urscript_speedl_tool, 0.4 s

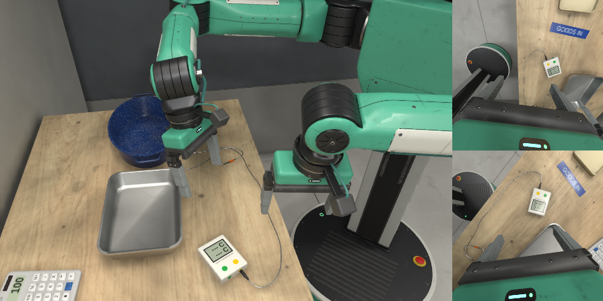R -48 524 556, 20 96 -17, -49 -6 -87, 107. L 124 477 428, -5 99 16, -100 -5 -4, 101. Camera 689, 0 64 77, 100 0 0

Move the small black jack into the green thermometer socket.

speedl(in_tool([0.054, 0.053, 0.077, -0.07, 0.07, 0.57]), a=5) # right
rq_move(7) # right
speedl(in_tool([0.045, 0.068, 0.067, -0.11, -0.17, -0.64]), a=5) # left
rq_move(30) # left
